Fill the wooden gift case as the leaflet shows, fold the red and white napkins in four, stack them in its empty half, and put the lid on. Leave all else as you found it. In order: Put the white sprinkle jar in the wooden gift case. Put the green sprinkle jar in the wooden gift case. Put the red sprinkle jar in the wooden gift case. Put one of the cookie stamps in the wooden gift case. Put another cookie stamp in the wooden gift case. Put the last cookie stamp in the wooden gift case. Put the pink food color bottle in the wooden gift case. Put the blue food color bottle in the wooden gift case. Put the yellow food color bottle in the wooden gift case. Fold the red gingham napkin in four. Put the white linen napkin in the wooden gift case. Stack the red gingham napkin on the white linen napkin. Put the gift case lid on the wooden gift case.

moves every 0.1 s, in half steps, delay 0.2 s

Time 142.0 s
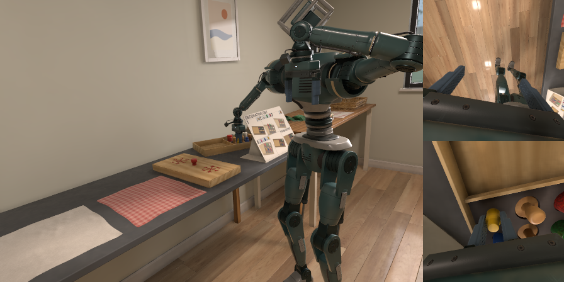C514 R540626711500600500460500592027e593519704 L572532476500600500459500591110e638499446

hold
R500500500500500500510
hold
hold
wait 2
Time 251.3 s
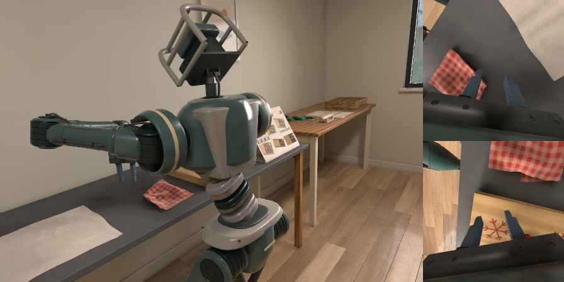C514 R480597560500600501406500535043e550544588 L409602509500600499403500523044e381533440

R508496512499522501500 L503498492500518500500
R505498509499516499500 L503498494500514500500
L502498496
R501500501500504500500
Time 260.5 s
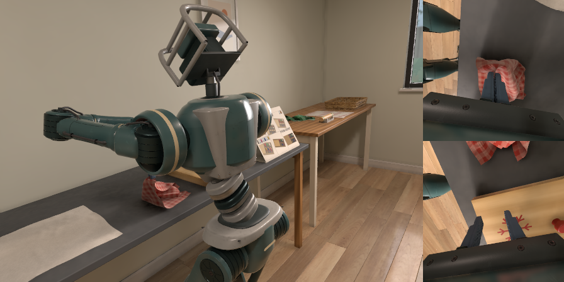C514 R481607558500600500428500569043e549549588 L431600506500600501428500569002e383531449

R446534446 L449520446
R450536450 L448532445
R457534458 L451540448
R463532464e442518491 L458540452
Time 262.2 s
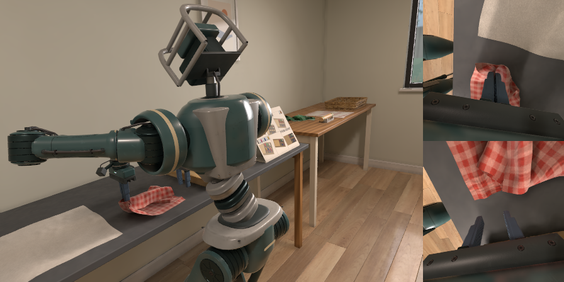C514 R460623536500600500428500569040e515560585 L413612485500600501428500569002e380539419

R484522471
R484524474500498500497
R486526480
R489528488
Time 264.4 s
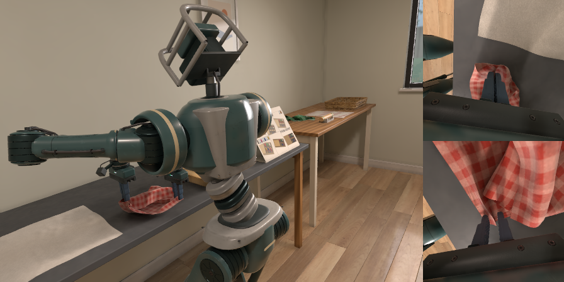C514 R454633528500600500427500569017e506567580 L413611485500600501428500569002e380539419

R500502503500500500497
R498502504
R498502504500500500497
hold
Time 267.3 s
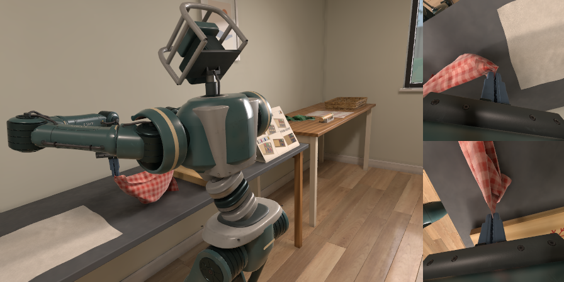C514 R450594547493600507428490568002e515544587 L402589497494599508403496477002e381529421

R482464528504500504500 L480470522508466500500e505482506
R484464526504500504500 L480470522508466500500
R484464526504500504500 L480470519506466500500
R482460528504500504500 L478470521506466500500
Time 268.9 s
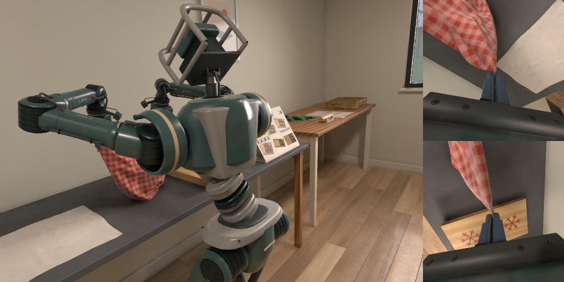C514 R434564572480596518430473566002e513531584 L381564517481596519470513406002e384518432

R463474546507500507500 L461474540516468499500
R463474543507500507500 L461476540516468499500
R463474543507500507500 L461474540516468499500
R463474543507500507500 L459474538514468498500
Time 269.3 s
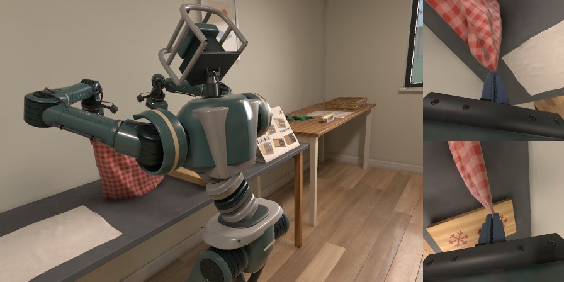C514 R426558581476594523432466565002e509528583 L373558525477594525493524403002e385517438

R463474543507500507500 L461474540516468496500
R463474543508500509500 L459474538517468498500
R465474541508500509500 L461474537516468499500
R466474540507500507500 L462476536513470499500
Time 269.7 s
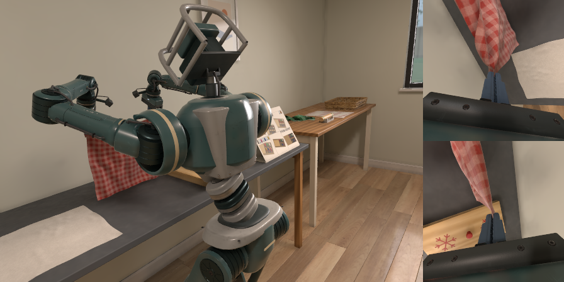C514 R418552590471592528433460563002e504526580 L365553534473592529516534407002e387516445

R469476537505500506500 L466478534513472499500
R475482529505500506500 L472482526511478500500
R484486521 L481486518508484500500
R491492511 L488492508
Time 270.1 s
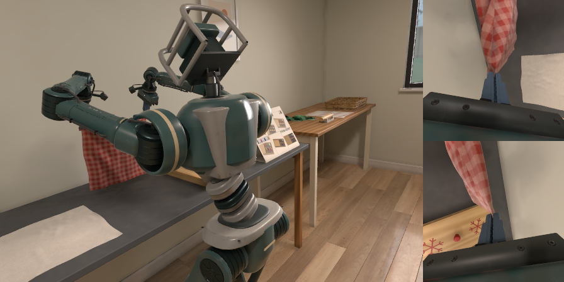C514 R412547598467589531435455561002e500524577 L357548541467589532535542417002e389515452

hold
hold
R500500500 L500500500
hold
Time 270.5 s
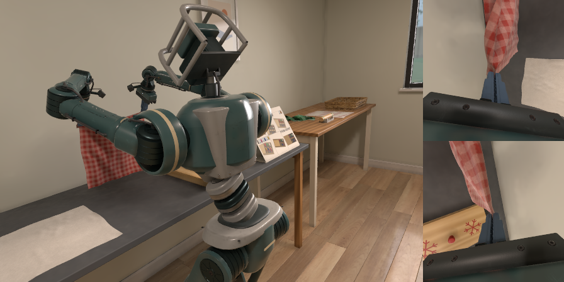C514 R410546600466588532436453561002e499523577 L355546543466588532539545420002e390515453

hold
hold
hold
hold
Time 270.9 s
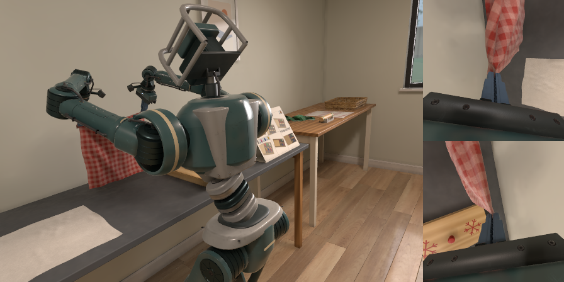C514 R410546600466588532436453561002e499523576 L355546543466588532539545420002e390515453

hold
hold
hold
hold
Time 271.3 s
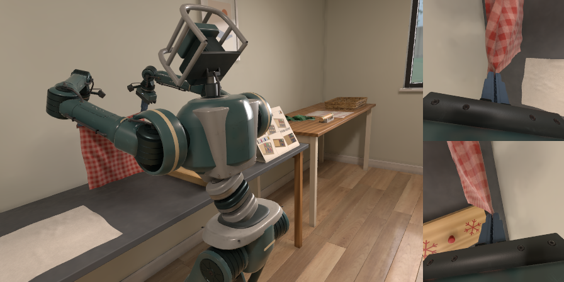C514 R410546600466588532436453561002e499523576 L355546543466588532539545420002e390515453

hold
hold
hold
hold
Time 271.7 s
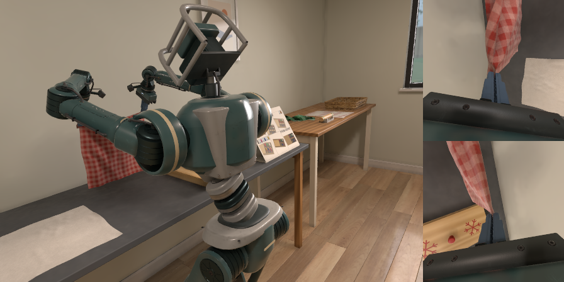C514 R410546600466588532436453561002e499523576 L355546543466588532539545420002e390515453

hold
hold
hold
hold
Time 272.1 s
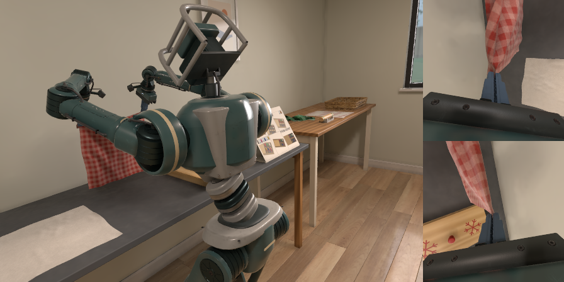C514 R410546600466588532436453561002e499523576 L355546543466588532539545420002e390515453

hold
hold
hold
hold
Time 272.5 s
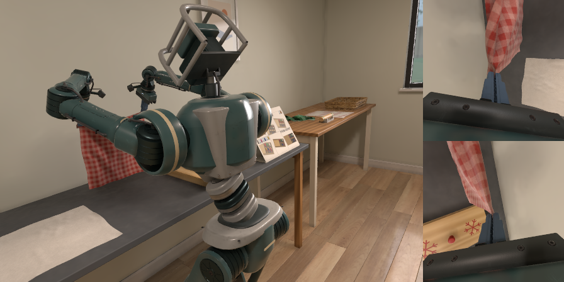C514 R410546600466588532436453561002e499523576 L355546543466588532539545420002e390515453

hold
hold
hold
R503518497 L504518496500498497500
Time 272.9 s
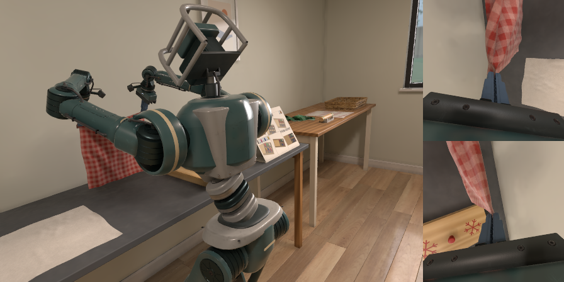C514 R410546600466588532436453561002e499523576 L355546543466588532539545420002e390515453

R507538493499500499500 L507538490499498496500
R513556490497500497500 L509558486499498496500
R519564485496500496500 L516564482497496494500
R528566477495500494500 L525566474496496493500
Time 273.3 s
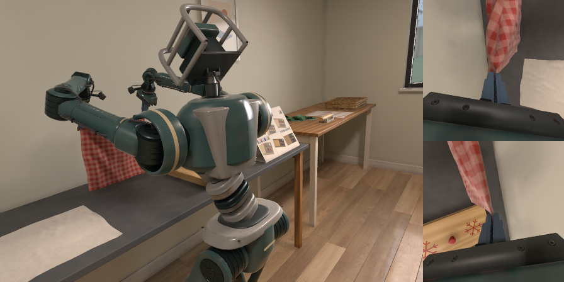C514 R411551600467589532436454561002e501527579 L356551542467589531541544420002e388517451

R535560470493500493500 L535560467493498493500
R541556464493500493500 L539556463493500493500e490508469
R542554463493500493500 L541552462493500493500
R544552462493500493500 L541550462493498493500
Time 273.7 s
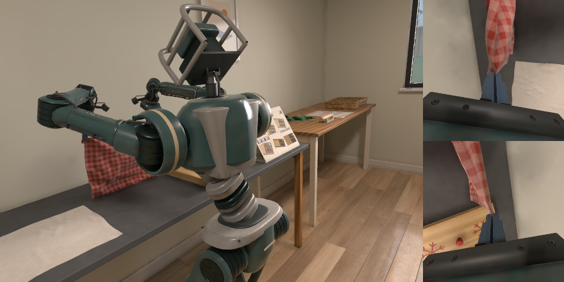C514 R417564594470591529434459563002e507533583 L362565536470591528544539419002e385521445

R541552462492500491500 L541552462493498493500
R541552462492500491500 L541552459495498491500
R542554460493500493500 L541552459495498491500
R544554459493500493500 L542554460492498491500
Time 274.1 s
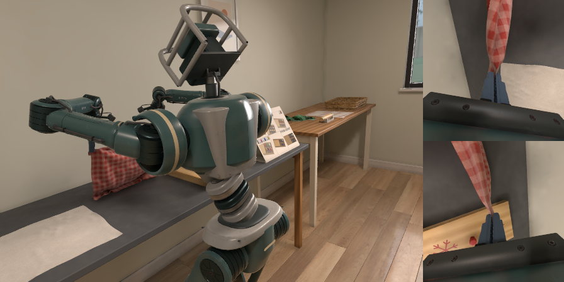C514 R427577585476594523432467565002e513537585 L372577526475594523547532418002e383524438

R542552463493500493500 L541552462492500491500
R542552463492500491500 L541552462493500493500
R541552462492500494500 L539552460493498493500
R542552460492500494500 L542552460493498493500
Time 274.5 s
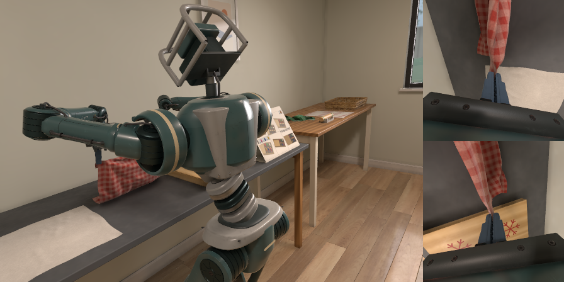C514 R435587578480596520430472566002e518542587 L379587519480596519549526417002e381527433

R544552462493500493500 L542550460495498491500e498512486
R542550460492500491500 L542550460495498491500
R542548460492500491500 L542548460493498493500
R544550459492500491500 L544550459492500491500
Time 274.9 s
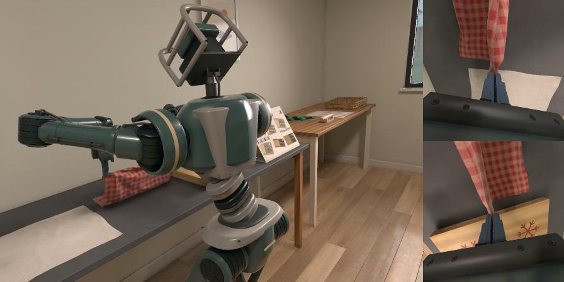C514 R444598570485598515429479567002e523547588 L388598511485598514551520417002e381530430

R544548459493500493500 L545548460492500491500
R545548457493500493500 L544548459493498493500
R544548459493500493500e514516500 L544548459493498493500
R544548459492500491500 L544550459493498493500
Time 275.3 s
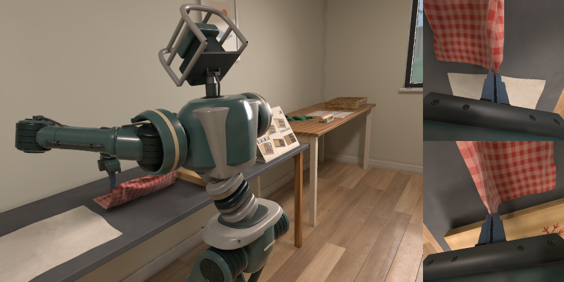C514 R453608561490599509428487568002e526552588 L397608502491599509553513416002e380535427

R544548459492500491500 L542548460493498493500e499516496
R545548457493500493500 L544548459492498491500
R544548459493500493500 L545546460492498491500
R538548464495500494500 L538546464495498494500
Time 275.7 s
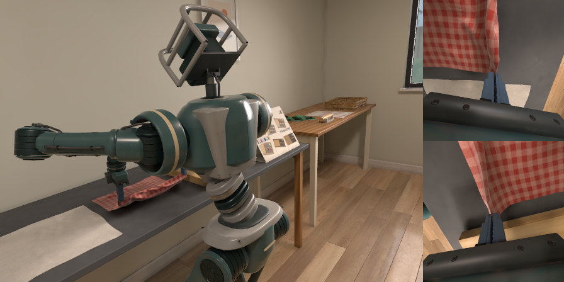C514 R463620551497600504428495569002e529557588 L408620492497600503555504417002e380539426

R532548470495500494500 L532548470496500496500
R522540479 L520542481
R512532489 L512534489499500499500
R503520494 L504520496
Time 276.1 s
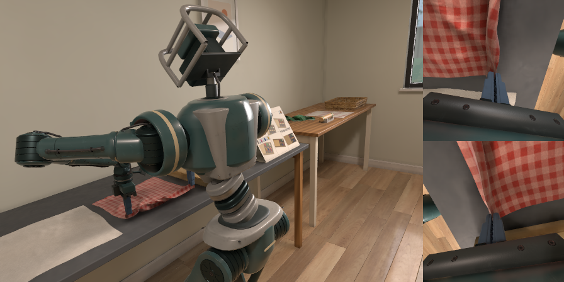C514 R470628545500600500428500569002e530562587 L414629486500600500555500417002e379545426

hold
R500500500 L500500500
hold
hold
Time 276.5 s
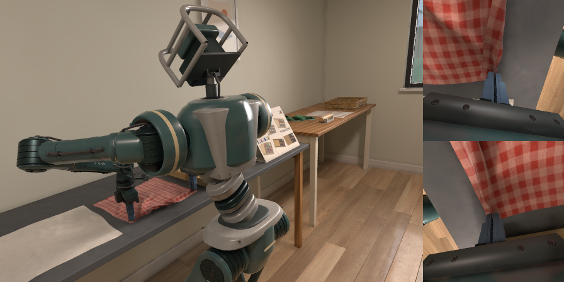C514 R471632544500600500428500569002e530563587 L415632485500600500556500417002e379546426

R503500497500500500510 L503498497500500500510
R506500495500500500520 L506496495500500500520
R507502493 L507494493
R507502493500500500520 L507494493500500500518
R509502492 L507494493
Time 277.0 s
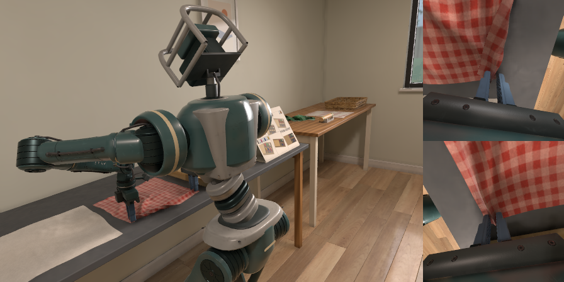C514 R472632543500600500428500569022e531564587 L416631484500600500555500417022e379546426

R509500492500500500513 L507494493500500500513e500492500
R507500493 L507494493
R507502493 L507494493
L506496495
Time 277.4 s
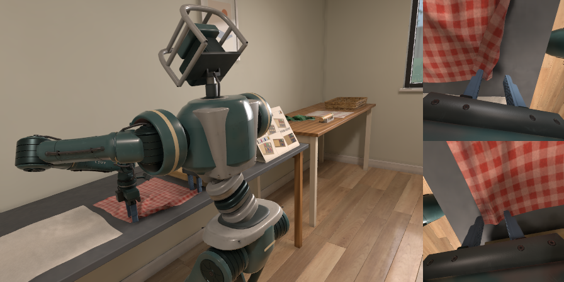C514 R473632542500600500428500569044e531564587 L417630483500600500555500417044e379545425

hold
hold
hold
R496478504500498500500 L493486504500496500500
R487458510500496500500 L486472508500490500500
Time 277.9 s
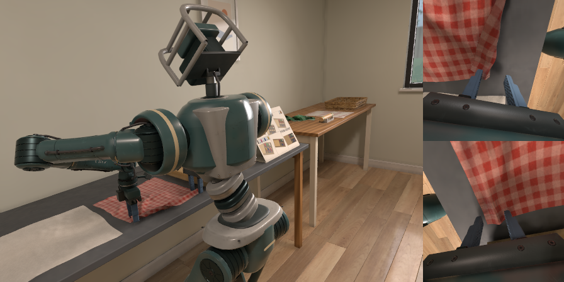C514 R474632541500600500428500569044e532564587 L418629482500600500556500417044e379545425

R471448519499494501500 L474464519501486501500
R457452530500494500500 L465468527500482500500
R441468542500494500500 L458478537500482500500
R434490546500494500500 L456494541500484500500
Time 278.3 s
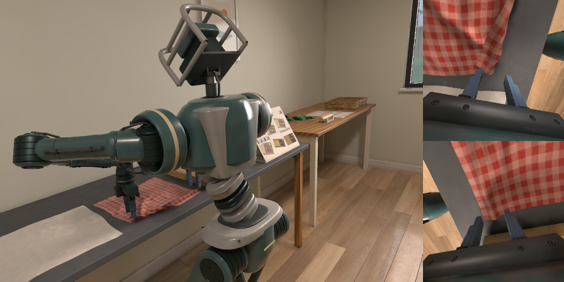C514 R470624544500600500426500567044e529559588 L414624485500600500562500421044e379542424

R431500552e461490496 L455500545500484500500e501494527
R431502552500496500500 L455502545500484500500
R434502549 L458502543500484500500
R439502544501496501500 L462502539500486500500
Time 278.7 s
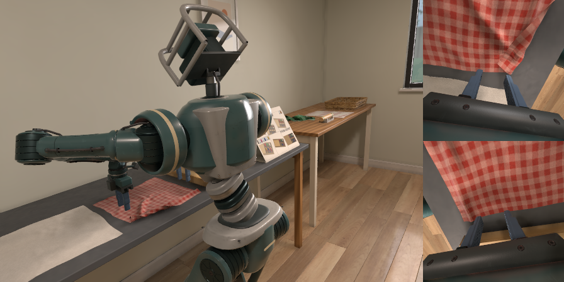C514 R456621554500600500423500564044e521557587 L405622494500600500571500430044e379541429

R451502535 L469502532501488501500
R464500526 L477500522501492501500
R481500512 L488500511500496500500
L496500504
